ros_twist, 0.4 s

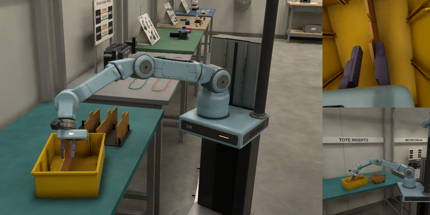R 815 -164 98, 46 38 -80, 64 -77 0, 22. Camera 1589 809 719, -76 -55 -34, -59 80 3

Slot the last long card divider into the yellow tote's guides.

twist: {linear: {x: -0.038, y: -0.017, z: 0.145}, angular: {x: -0.05, y: -0.09, z: 0.27}}
gripper: {position: 0.045}
